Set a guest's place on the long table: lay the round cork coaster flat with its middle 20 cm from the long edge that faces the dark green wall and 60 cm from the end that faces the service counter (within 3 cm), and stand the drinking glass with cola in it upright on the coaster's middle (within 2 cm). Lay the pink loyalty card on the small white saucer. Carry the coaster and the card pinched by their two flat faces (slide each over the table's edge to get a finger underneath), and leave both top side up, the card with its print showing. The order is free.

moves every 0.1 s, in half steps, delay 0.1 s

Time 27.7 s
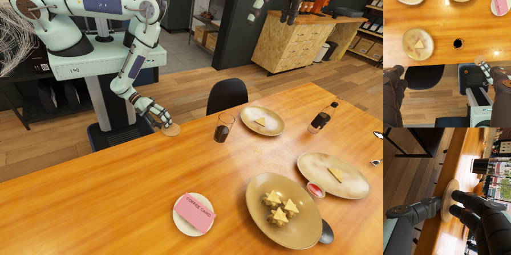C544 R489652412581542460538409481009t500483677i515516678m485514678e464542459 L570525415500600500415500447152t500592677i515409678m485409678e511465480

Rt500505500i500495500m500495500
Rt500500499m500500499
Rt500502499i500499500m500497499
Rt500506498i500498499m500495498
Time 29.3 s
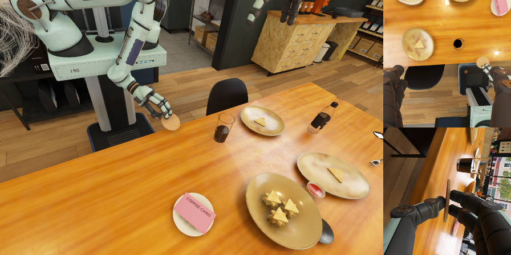C544 R489637412581543460538410481002t500488676i515512678m485511678e462526460 L570525415500600500415500447152t500592677i515409678m485409678e511465480

R485498467502508501500
R473496441502516501500e503498469
R465496421503522503500e501494462
R459498408503526503500
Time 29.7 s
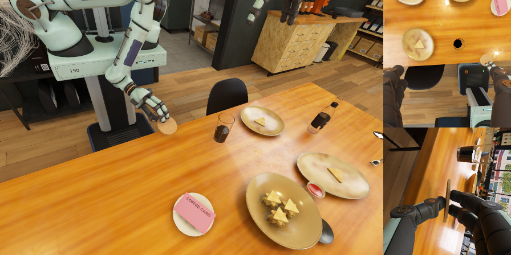C544 R484636400576544452537410475002t500488676i515512678m485511678e462525454 L570525415500600500415500448152t500592677i515409678m485409678e511465480

R455498403503528503500
R454498400505528504500
R455500401505528504500
R456500399503530503500
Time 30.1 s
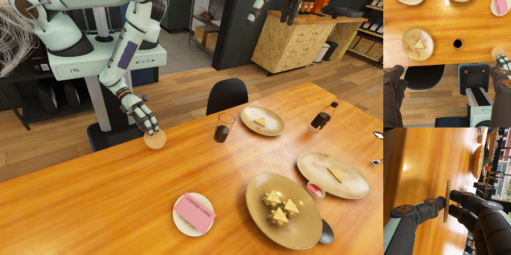C544 R474636379564547440533412466002t500488676i515512678m485511678e461522440 L570525415500600500415500447152t500592677i515409678m485409678e511465481

R455498401502528505500t500507497i500492497m500492497e489484447
R455498401505528504500e486480444
R456498399505528504500e485482443
R456500399505530504500
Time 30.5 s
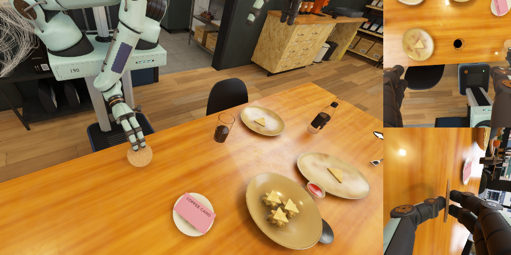C544 R464636357549551429527414457001t500487676i515512678m485511678e458519428 L570525415500600500415500447152t500592677i515409678m485409678e511465481

R457500401503528503500
R458504406502526505500
R461508413502524505500
R472514437503520503500
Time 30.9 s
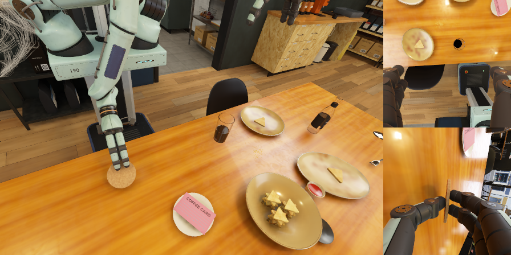C544 R455637337533554423521416450001t500487676i515512678m485511678e455518416 L570525415500600500415500447152t500592677i515409678m485409678e511465481

R482520462504512501500
R492520482502506501500
R498514495t500505498i500495498m500494498
R499510502508500503500t500502499i500498499m500498499
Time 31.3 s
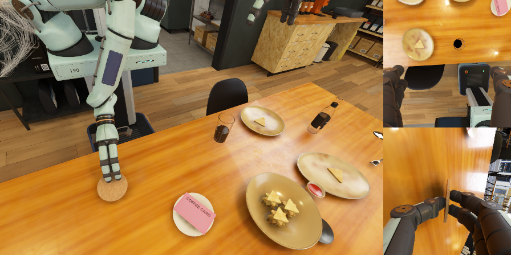C544 R452641332528555422518417448002t500487676i515512678m485511678e454520413 L570525415500600500415500447152t500592677i515409678m485409678e511465481

R499506502515500505500t500499500i500501500m500501500
R500506500523500508500
R502508501526500510500t500499500i500501500m500501500
R503510499528500510500i500501500
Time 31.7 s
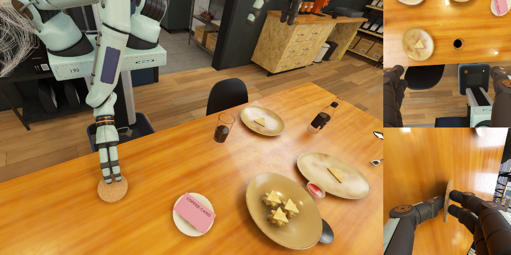C544 R452643332525567430522426437005t500485676i515513678m485513678e449513408 L570525415500600500415500447152t500592677i515409678m485409678e511465481

R500510500530500511500t500498500i500503500m500503500
R499508504530500511500t500493500i500508500m500508500
R494504511530500511500t500489499i500512500m500513499
R494502517528498510500t500490499i500509500
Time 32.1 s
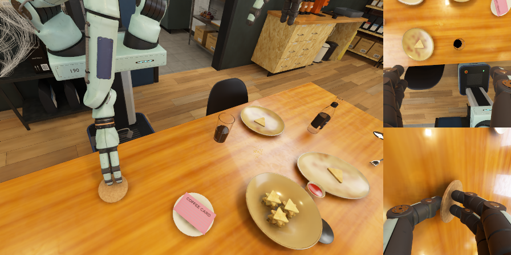C544 R452645333519582446527443423020t500478676i515521678m485520678e441504400 L570525415500600500415500447152t500592677i515409678m485409678e511465481

R493502519528500510500t500499500i500500501m500501500
R494498517529500508500t500500501i500500501m500500501
R494488517529500508500t500497501i500503500m500503501
R494464511526500510500t500492500i500508499m500508500
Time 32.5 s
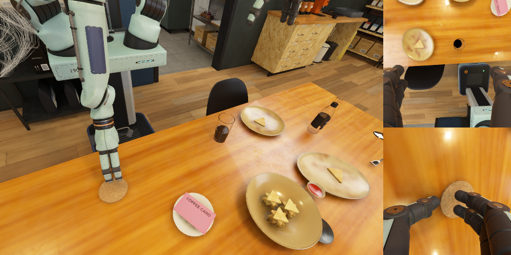C544 R450645338514592463531461413028t500474677i515524679m485524678e432497393 L570525415500600500415500447152t500592677i515409678m485409678e511465481

R497444508526500510500t500490500i500510500m500510500
R499438504523500508500t500489500i500511500m500511500
R497448503519500507500t500489500i500512500m500511500
R499470502t500489500i500512500m500512500
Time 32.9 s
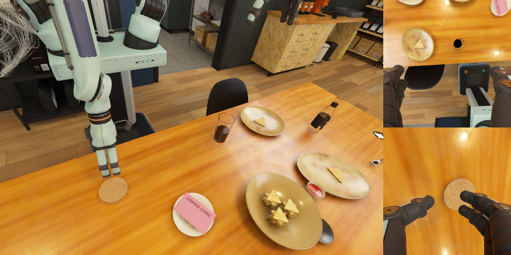C544 R450633339508597478533477408053t500461677i515537678m485537679e421488390 L570525415500600500415500447152t500592677i515409678m485409678e511465481

Rt500492500
R500500500502500501500i500505500
hold
hold
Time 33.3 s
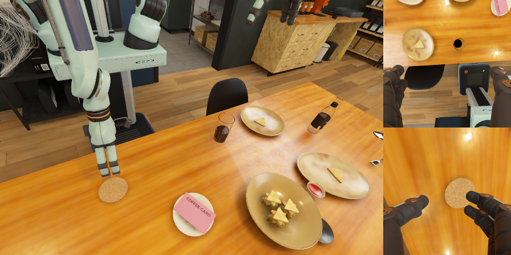C544 R450632339507598481533479408069t500453677i515545678m485545678e420487390 L570525415500600500415500447152t500592677i515409678m485409678e511465481

hold
R510498508501500498500t500497500i500503500m500503500
R524494515502500494500t500493500i500507500m500507500
R542486526506500489500t500490500i500510500m500510500
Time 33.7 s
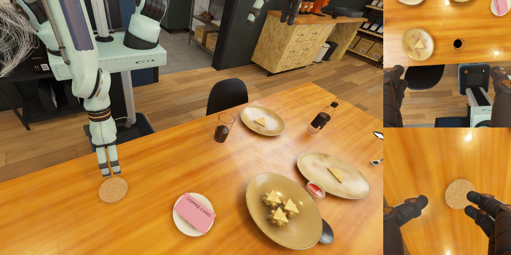C544 R452632341509598481533479408075t500450677i515548678m485548679e419487390 L570525415500600500415500447152t500592677i515409678m485409678e511465481

R560480535509500486500t500489500i500511500m500511500
R575474545510500484500t500489500i500511500m500511500
R586470551511500483500
R591470554513500481500
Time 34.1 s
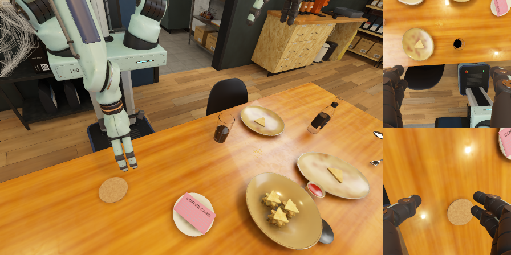C544 R467627350519597488530482406101t500437677i515561678m485561679e417484390 L570525415500600500415500447152t500592677i515409678m485409678e511465481

R591470554514500480500
R591472554514500480500
R592470553512500479500
R591470554512500479500
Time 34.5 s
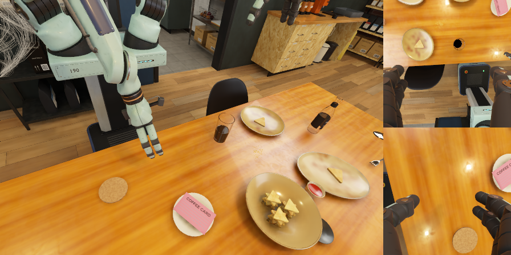C544 R487620362533594497528487405103t500436677i515562678m485562679e416484390 L570525415500600500415500447152t500592677i515409678m485409678e511465481

R591470554514498480500
R591472554514498480500
R590472552514500480500
R591472554512500479500
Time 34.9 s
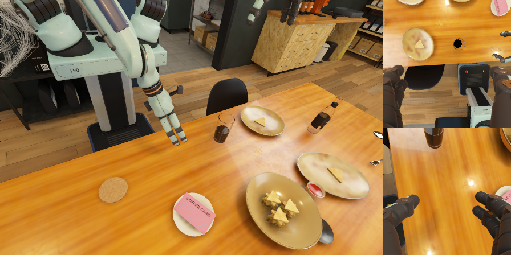C544 R507614373546589505527492404103t500436677i515562678m485562679e417487388 L570525415500600500415500447152t500592677i515409678m485409678e511465481

R591470554513500477500
R589472554514500480500
R590476552514500480500
R588490549511500481500
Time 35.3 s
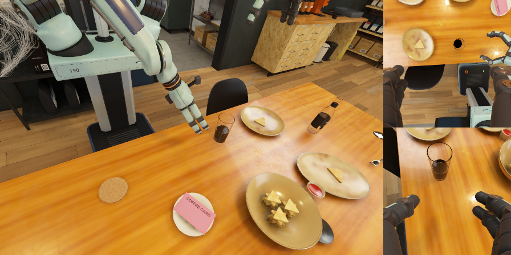C544 R526608385558581513526497404103t500436677i515562678m485562679e420493385 L570525415500600500415500447152t500592677i515409678m485409678e511465481

R580506542510500484500
R569522534506500489500
R555534524503500492500
R537534516502500494500
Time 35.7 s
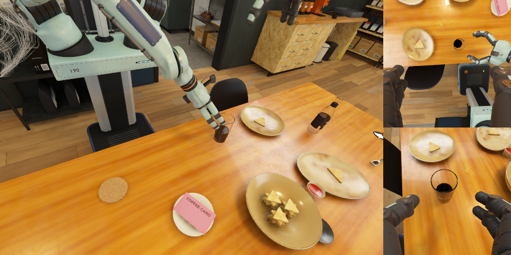C544 R542611393564575517526500403103t500436677i515562678m485562679e428503385 L570525415500600500415500447152t500592677i515409678m485409678e511465481

R521528506
R508516501
hold
R499502502
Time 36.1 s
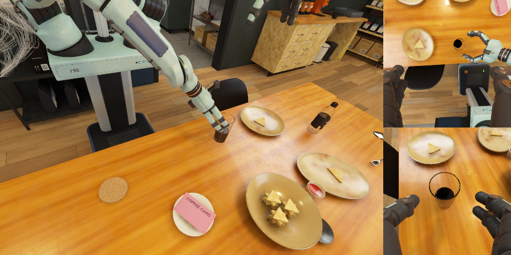C544 R545615393565574517526500403103t500436677i515562678m485562679e430508384 L570525415500600500415500447152t500592677i515409678m485409678e511465480

hold
hold
R506506502t500502500
R512516507t500505500i500499500m500500499
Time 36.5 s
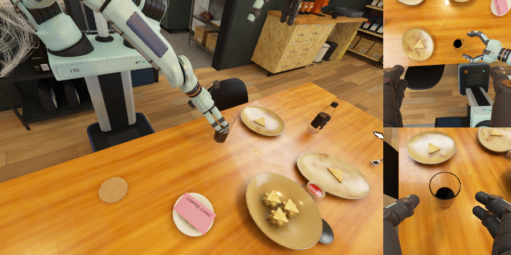C544 R545616394565574517526500403103t500437677i515562678m485562679e431508384 L570525415500600500415500447152t500592677i515409678m485409678e511465480

R524530511t500506500i500495500m500496500
R531542514t500506500i500494500m500495500
R535548515t500507500i500492500m500492500
R533546514t500507500i500495500m500495500
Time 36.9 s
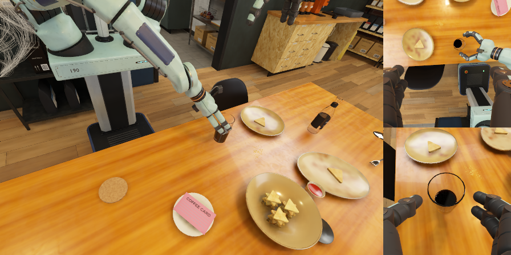C544 R551624396565574518526500403090t500444677i515556678m485557678e437516387 L570525415500600500415500447152t500592677i515409678m485409678e511465481

R526534511500500500500t500506500i500495500m500495500
R516522508t500503500i500495500m500495500
R508510503i500495500m500495500
Rt500502500i500498500m500499500
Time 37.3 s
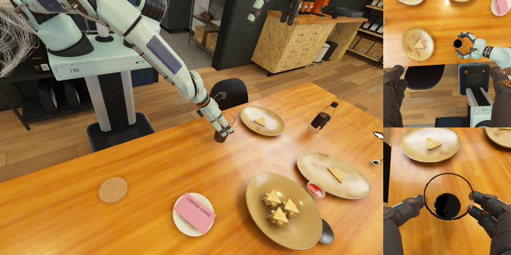C544 R555629398565574518526500404079t500449677i515550678m485551678e441522389 L570525415500600500415500447152t500592677i515409678m485409678e511465481

Rt500508499i500495499m500495499
Rt500502500i500497500m500497500
Rt500503500i500495500m500494500
Rt500505500i500493500m500493500
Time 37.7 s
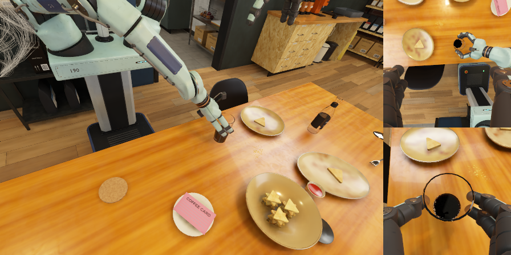C544 R555629398565574518526500403070t500454677i515546678m485547678e441522389 L570525415500600500415500447152t500592677i515409678m485409678e511465480

Rt500505500i500490500m500490500
Rt500501500i500499500m500495500
Rt500499500i500501500m500495500
Rt500506499i500496499m500497499
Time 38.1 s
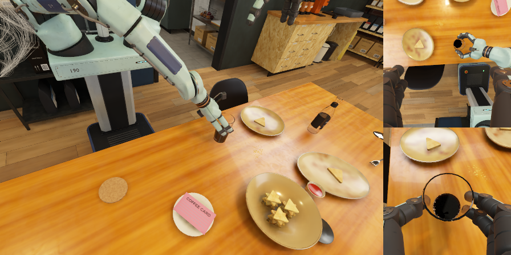C544 R555629398565574518526500403064t500455677i515543678m485540678e441522389 L570525415500600500415500447152t500592677i515409678m485409678e511465480

Rt500515497i500488498m500491498
Rt500523495i500482497m500485497
Rt500523495i500482497m500484497
Ri500481497m500483497
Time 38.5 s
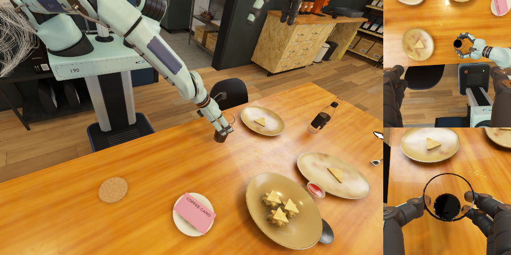C544 R555629398565574518526500403060t500458676i515542678m485539678e441522389 L570525415500600500415500447152t500592677i515409678m485409678e511465481

R500490500
R500480500
R500460500
R500450500
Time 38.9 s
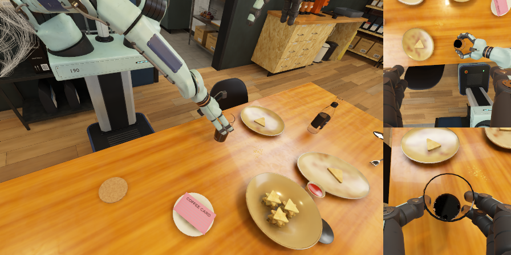C544 R555626398565574518526500403059t500458676i515541678m485539678e440519390 L570525415500600500415500447152t500592677i515409678m485409678e511465480

R500452500
R500466500
R498482499
hold
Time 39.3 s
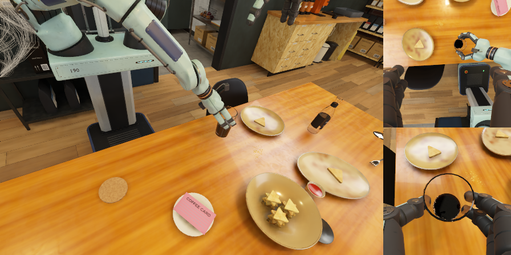C544 R555619398565574518526500403059t500458676i515541678m485539678e439514391 L570525415500600500415500447152t500592677i515409678m485409678e511465480

hold
hold
R490498492
R478498484
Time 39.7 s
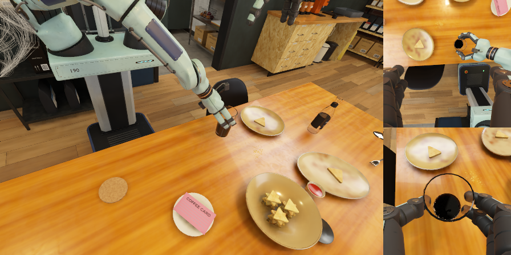C544 R555619398565574518526500403059t500458676i515541678m485539678e439514390 L570525415500600500415500447152t500592677i515409678m485409678e511465481

R460498470
R444498462
R429498451
R419500443
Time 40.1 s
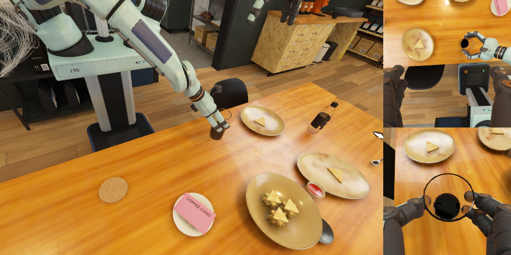C544 R544619390565574517526500403059t500458676i515541678m485539678e430511382 L570525415500600500415500447152t500592677i515409678m485409678e511465480

R414500439
R412500438
R412498438
R413500441
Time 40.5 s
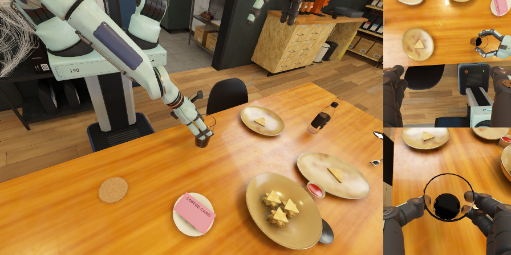C544 R525619377565574517526500403059t500458676i515541678m485539678e413509369 L570525415500600500415500447152t500592677i515409678m485409678e511465480

R413500441
R413500441
R414500439
R414500439
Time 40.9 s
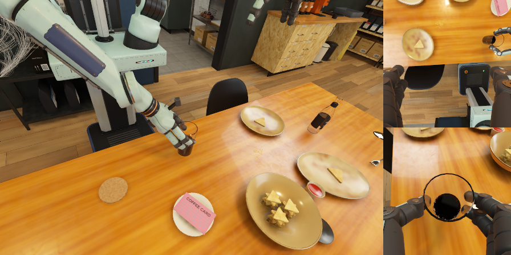C544 R507620364565574517526500403059t500458676i515541678m485539678e396509361 L570525415500600500415500447152t500592677i515409678m485409678e511465481

R414500439
R412500438
R414500439e420508481
R413500441e421510484
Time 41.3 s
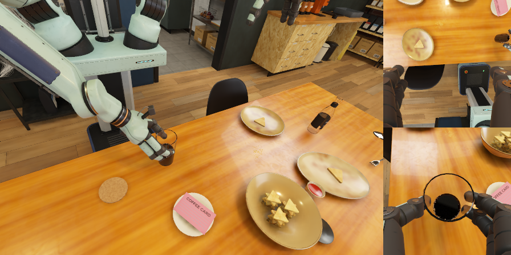C544 R489620351565574517526500403059t500458676i515541678m485539678e379510356 L570525415500600500415500447152t500592677i515409678m485409678e511465480

R413500441e423506489
R414500439e429508491
R414500439e432510494
R414500439e435508498
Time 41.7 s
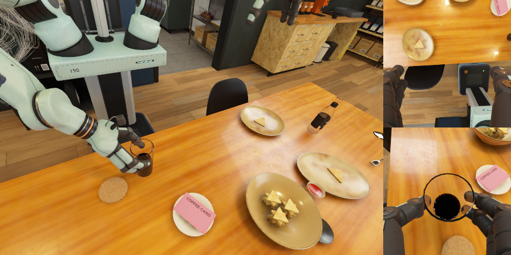C544 R470621338565574518526500403059t500458676i515541678m485539678e363512354 L570525415500600500415500447152t500592677i515409678m485409678e511465480

R417502442e443510498
R426506447e449514499
R440514459
R457520472
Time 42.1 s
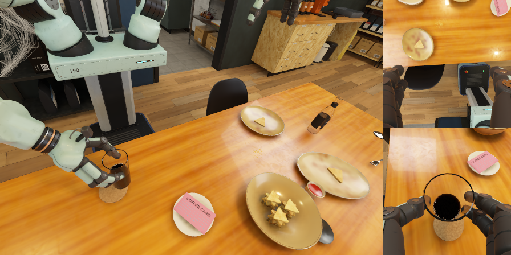C544 R454622327565574518526500403059t500458676i515541678m485539678e352515354 L570525415500600500415500447152t500592677i515409678m485409678e511465480

R476522483
R488520491
R496514499
R500510500t500517496i500486497m500487497
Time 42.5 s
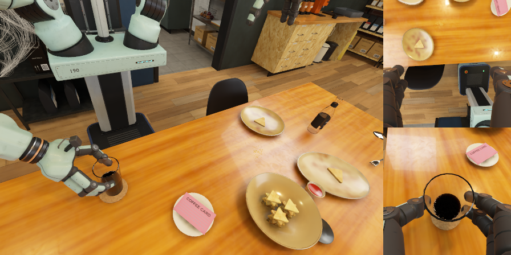C544 R451627325565574518526500404059t500458676i515541678m485539678e351519353 L570525415500600500415500447152t500592677i515409678m485409678e511465480

Rt500506499i500495499m500496499
Rt500499500i500501500m500501500
hold
Rm500501500
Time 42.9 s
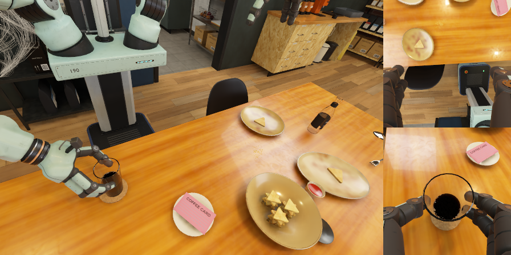C544 R451628325565574518526500403063t500456676i515543678m485540678e351519353 L570525415500600500415500447152t500592677i515409678m485409678e511465480

Rt500499500i500501500m500501500
Rt500498500i500503500m500503500
Rt500495500i500505500m500506500
Rt500496500i500504500
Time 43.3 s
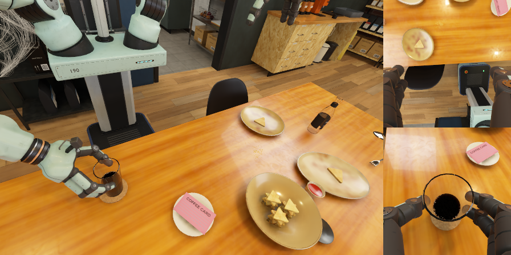C544 R451627325565574518526500403068t500454676i515546678m485543678e351519353 L570525415500600500415500447152t500592677i515409678m485409678e511465480

Rt500498500i500501500
R497500501t500499500i500501500m500502500
R492492499t500496500i500504500m500505500
R484482496t500492500i500507500m500508500
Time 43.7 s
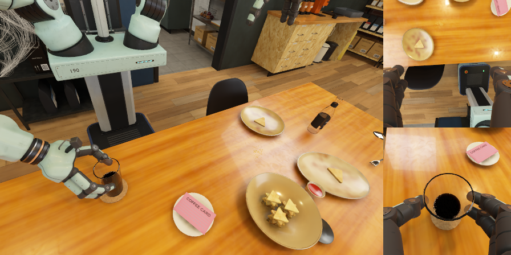C544 R450627325565574518526500403075t500451676i515548678m485548678e350519353 L570525415500600500415500447152t500592677i515409678m485409678e511465480

R471466492t500490500i500510500m500510500
R459452489t500489500i500511500m500511500
R450442486t500492500i500509500m500509500
R448440485t500495500
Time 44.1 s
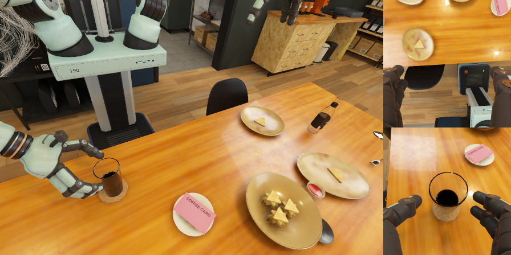C544 R443618323565574517526500403100t500438677i515560678m485560678e344511357 L570525415500600500415500447152t500592677i515409678m485409678e511465480

R450442486
R455446488
R465460491
R477474494
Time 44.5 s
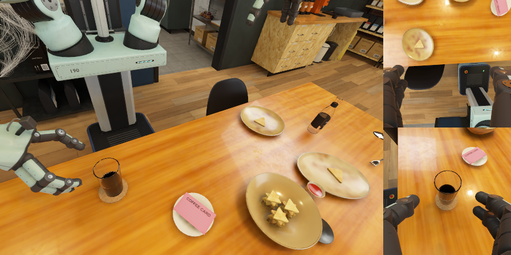C544 R433607320565574517526500403104t500436677i515562678m485562678e338504361 L570525415500600500415500447152t500592677i515409678m485409678e511465480

R491488497
hold
hold
hold
